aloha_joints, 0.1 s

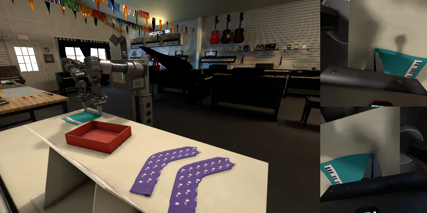R joints 100 21 -117 125 -66 -5 90, 408 -162 840, 0 0 -100, -99 -17 0, 2. L joints 99 4 -113 123 -66 -4 126, 369 61 840, 0 0 -100, 98 17 0, 2. Torso joints 686. Base. Camera 836 1248 1254, -67 -68 -30, -71 71 -2
[1.730, 0.077, -1.968, 2.153, -1.160, -0.071, 2.203, 0.02, 1.753, 0.374, -2.036, 2.181, -1.147, -0.080, 1.577, 0.02, 0.686, 0.000, 0.000, 0.000]

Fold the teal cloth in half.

[1.773, 0.109, -1.944, 2.128, -1.168, -0.007, 2.154, 0.01, 1.792, 0.375, -2.013, 2.132, -1.161, -0.011, 1.536, 0.01, 0.686, 0.000, 0.000, 0.000]
